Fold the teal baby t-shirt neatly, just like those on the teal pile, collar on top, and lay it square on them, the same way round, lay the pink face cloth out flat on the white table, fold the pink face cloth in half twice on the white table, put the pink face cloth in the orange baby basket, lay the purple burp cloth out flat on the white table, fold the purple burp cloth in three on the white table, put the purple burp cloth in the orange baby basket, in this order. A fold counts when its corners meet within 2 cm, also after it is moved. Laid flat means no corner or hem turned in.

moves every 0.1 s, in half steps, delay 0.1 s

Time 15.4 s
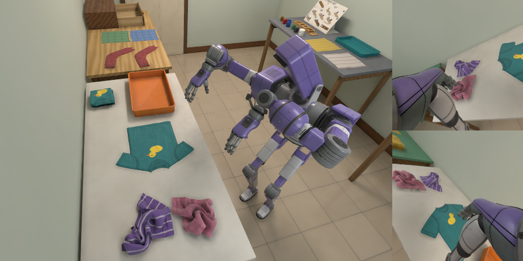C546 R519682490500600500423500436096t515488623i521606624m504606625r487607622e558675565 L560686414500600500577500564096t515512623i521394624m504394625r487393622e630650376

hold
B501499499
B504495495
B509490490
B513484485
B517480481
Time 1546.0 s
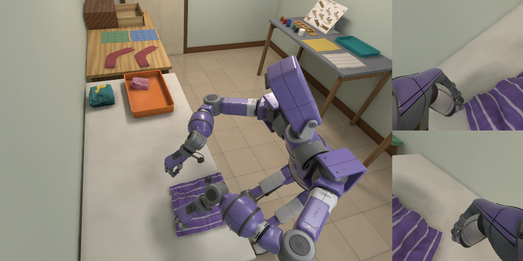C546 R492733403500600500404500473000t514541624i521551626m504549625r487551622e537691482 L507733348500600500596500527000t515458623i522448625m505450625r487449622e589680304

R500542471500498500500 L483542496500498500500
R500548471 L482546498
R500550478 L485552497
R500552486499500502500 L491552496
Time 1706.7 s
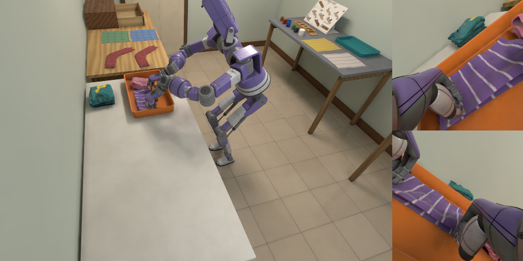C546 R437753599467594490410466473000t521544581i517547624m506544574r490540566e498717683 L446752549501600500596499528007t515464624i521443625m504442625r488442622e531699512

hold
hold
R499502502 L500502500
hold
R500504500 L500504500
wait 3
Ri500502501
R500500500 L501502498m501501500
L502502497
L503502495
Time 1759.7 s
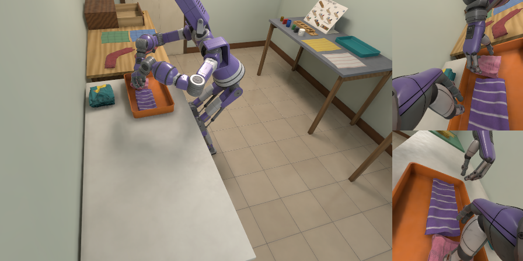C546 R423731602502600507480507402078t515500624i522593625m504593625r490541605e442703691 L429717557500600500583500444006t515464624i521442626m504443625r488442622e515684515

R506510509503498499500r501492491
R507512512r501493491
R509514515503500499500r501493490
R510516518504498501500r501494490
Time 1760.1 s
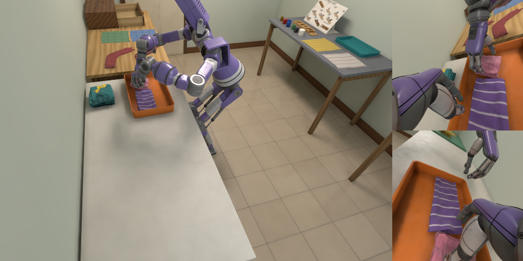C546 R424733604502600508481508402078t515500624i522593625m504593625r491531594e443703692 L429717557500600500583500444006t515464624i521442626m504443625r488442622e515684515

R511518517506498499500r500496492
R511518517r500498494
R511516517504498498500r500500495
R510516518r500501496
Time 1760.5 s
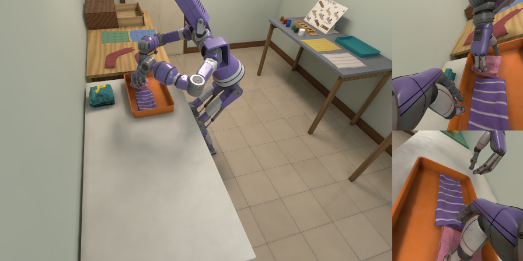C546 R427737607502599511482511402078t515500624i522593625m504593625r492526583e444705695 L429717557500600500583500444006t515464624i521442626m504443625r488442622e515684515

R511518517504498501500r500501496
R511518517504498501500r500501496
R509516515r500501496
R507514514503500499500r500501496
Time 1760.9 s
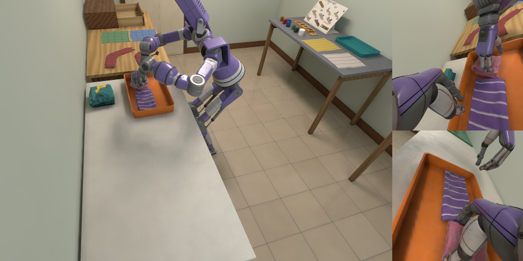C546 R429740611502599514483514402078t515500624i522593625m504593625r492527578e445706698 L429717557500600500583500444006t515464624i521442626m504443625r488442622e515684515

R507510512503500499500r500502496
R505506508
R502504504r499502497
Rr499502497
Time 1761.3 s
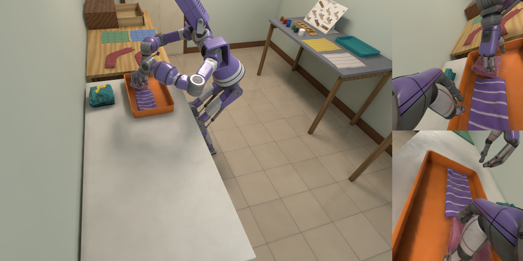C546 R430742613502599515484515403078t515500624i522593625m504593625r492529573e446707700 L429717557500600500583500444006t515464624i521442626m504443625r488442622e515684515

Rr499502497
Rr500502497
Rr500502497
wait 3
R500502500501500498500
R500504500
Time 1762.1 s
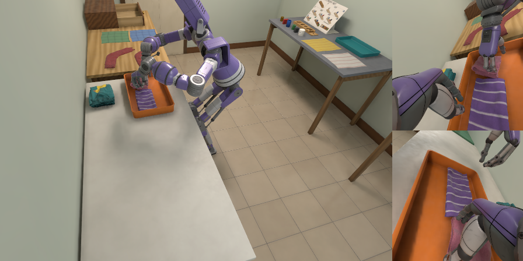C546 R430742613502599515484515403078t515500624i522593625m504593625r491533568e446707700 L429717557500600500583500444006t515464624i521442626m504443625r488442622e515684515

R500506500
R501508498
R501508498
R501508498
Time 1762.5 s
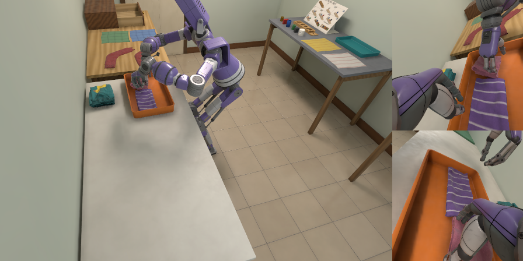C546 R430743613503599516484516403078t515500624i522593625m504593625r491533568e446707700 L429717557500600500583500444006t515464624i521442626m504443625r488442622e515684515

R501508498
R504508498
R504508498
R504508498
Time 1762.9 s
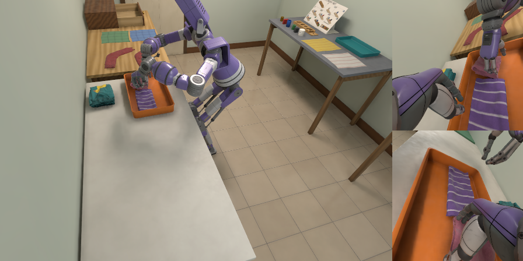C546 R430745613503599516484516403078t515500624i522593625m504593625r491533568e447708700 L429717557500600500583500444006t515464624i521442626m504443625r488442622e515684515

R504508498
R504506498
R504506498
R502508497
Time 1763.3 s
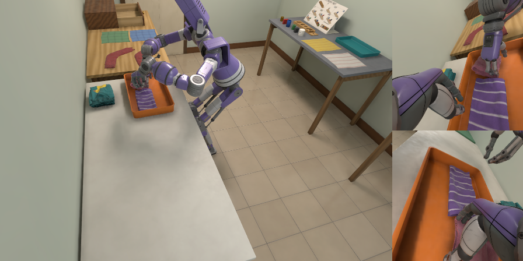C546 R431747612503599516484516403078t515500624i522593625m504593625r491533568e447709700 L429717557500600500583500444006t515464624i521442626m504443625r488442622e515684515

R501510498
R500508500
R500506500
R500506500
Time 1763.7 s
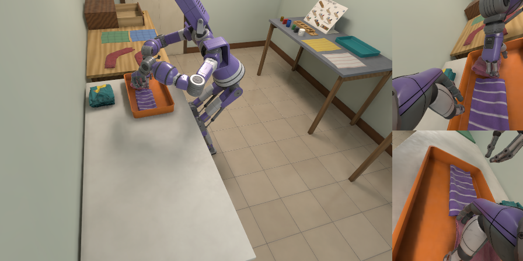C546 R431748612503599515484516403078t515500624i521593625m504593625r491533568e447710700 L429717557500600500583500444006t515464624i521442626m504443625r488442622e515684515

hold
R502504501
hold
hold
R500504500
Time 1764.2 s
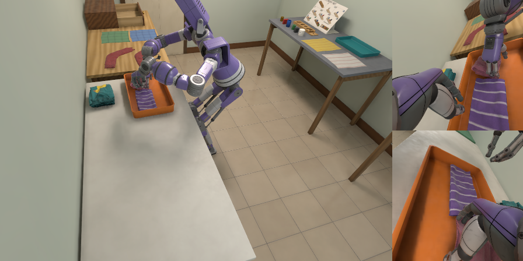C546 R431749612503599515484515403077t515500624i521593625m504592625r491533568e447710700 L429717557500600500583500444006t515464624i521442626m504443625r488442622e515684515

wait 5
R500500500
R500496500
R500494500
R500494500
R500494500
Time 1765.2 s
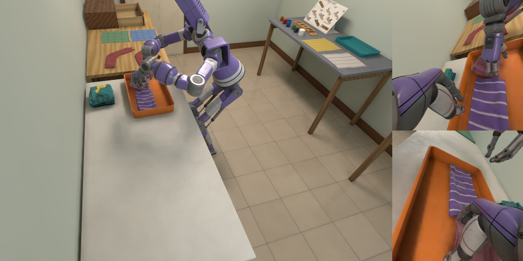C546 R431748612503599515484516403078t515500624i521593625m504593625r491533568e447710700 L429717557500600500583500444006t515464624i521442626m504443625r488442622e515684515

R500492500
R501492498
R501492498
R500492500
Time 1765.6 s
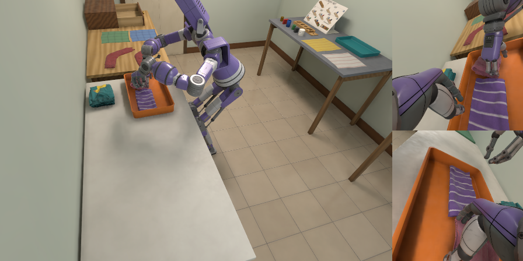C546 R432747612503599516484516403078t515500624i521593625m504593625r491533568e447709699 L429717557500600500583500444006t515464624i521442626m504443625r488442622e515684515

R500490500
R500492500502500501500
R500492500
R500492500
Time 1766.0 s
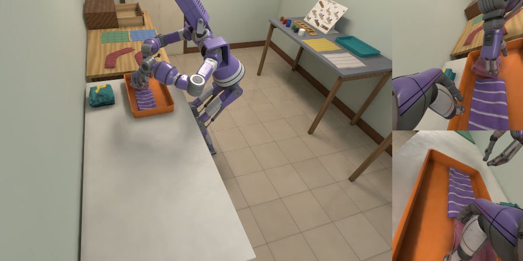C546 R432745612503599516484516403078t515500624i521593625m504593625r491533568e446708699 L429717557500600500583500444006t515464624i521442626m504443625r488442622e515684515

R500492500
R500492500
R498492499
R498492499
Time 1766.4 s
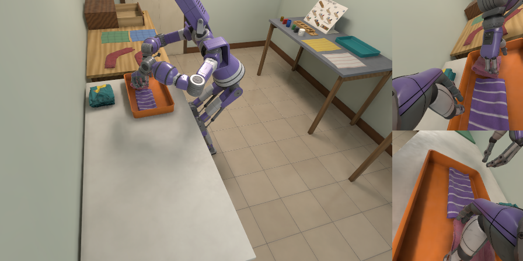C546 R432743612502599516484516403078t515500624i521593625m504593625r491533568e446707699 L429717557500600500583500444006t515464624i521442626m504443625r488442622e515684515

R500494500
R502496501
R500496500
R500498500e496490502
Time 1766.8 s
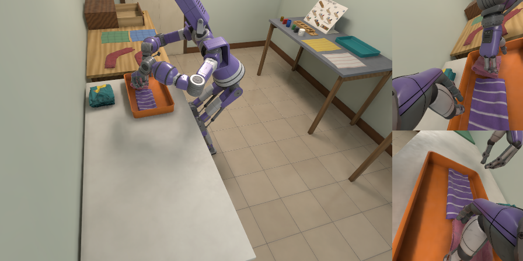C546 R432742612502599516484516403078t515500624i521593625m504593625r491533568e446707699 L429717557500600500583500444006t515464624i521442626m504443625r488442622e515684515

Re498492503
hold
hold
R497498498r499503519
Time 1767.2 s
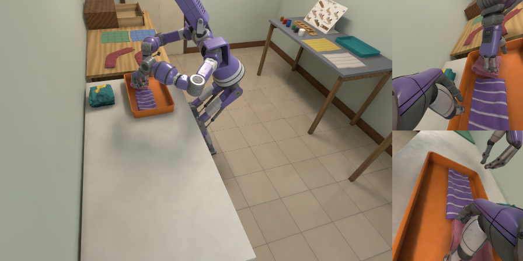C546 R432741612502599516484516403078t515500624i521593625m504593625r491533568e445706699 L429717557500600500583500444006t515464624i521442626m504443625r488442622e515684515

R496496495498500499500r497540551
R494492491r497558550
R490488489497502501500r498548530
R489484488496502502500r500523505
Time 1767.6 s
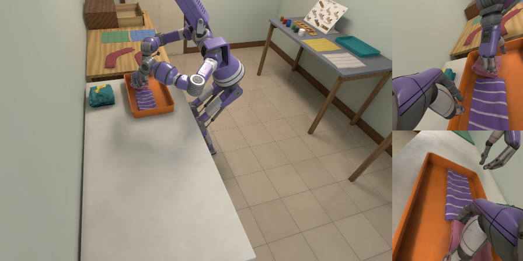C546 R431741611503599516484516403078t515500624i521593625m504593625r488563616e445705698 L429717557500600500583500444006t515464624i521442626m504443625r488442622e515684515

R487484487494502501500r500512500
R488486485
R487486484496502499500
R487484484
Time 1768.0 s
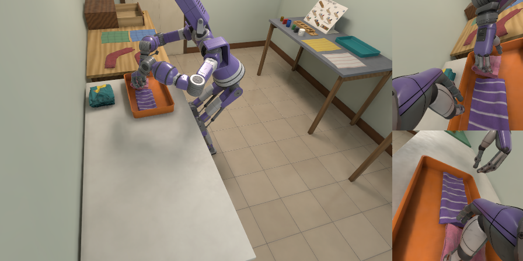C546 R428738608502599513482513402078t515500624i521593625m504593625r488592621e444705696 L429717557500600500583500444006t515464624i521442626m504443625r488442622e515684515

R487484487494502501500
R488484485
R488484485496502502500
R488486485496502502500
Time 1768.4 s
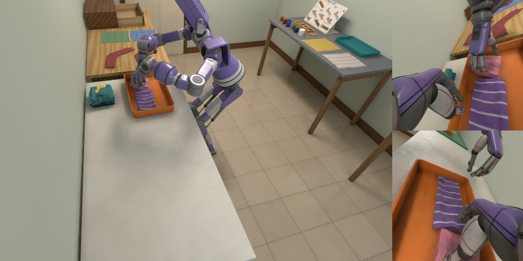C546 R426734605502600510481510402078t515500624i521593625m504593625r488594621e443704693 L429717557500600500583500444006t515464624i521442626m504443625r488442622e515684515

R489488488
R493492493497500501500
R494494494
hold
